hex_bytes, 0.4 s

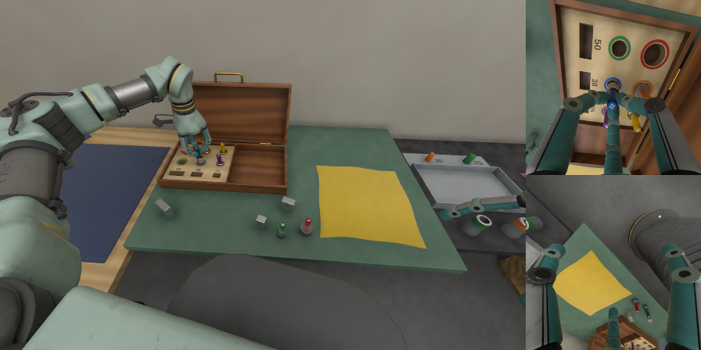R 400 330 137, -1 100 0, -96 0 -26, 142, tips 0 -82 147, 71 41 147, -71 41 147. L -219 452 515, 0 100 -1, -58 0 81, 8, tips 0 12 145, 12 -7 146, -9 -5 146. Base. Head 15 48. Camera 1387, 0 75 67, 100 0 0

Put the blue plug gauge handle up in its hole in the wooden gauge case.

8008008008008008000008008008008008008008008008007FA7FD879800800800E68800800800800800800800800800800800800800800
